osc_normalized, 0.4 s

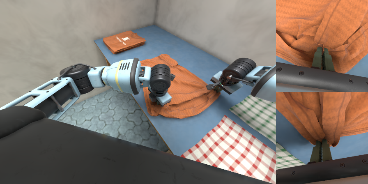R 633 -357 820, 30 -29 -91, 72 69 1, 4. L 465 -27 818, 13 -13 -98, -72 -69 0, 5. Base. Head 14 54. Camera 199 18 1255, 56 14 -81, 25 -97 0

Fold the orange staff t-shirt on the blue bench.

[0.014, 0.006, 0.036, 0.004, -0.019, 0.002, 0.88, 0.003, 0.004, 0.038, 0.000, 0.000, 0.000, 0.87, 0.000, 0.000, 0.000, 0.000, 0.000]
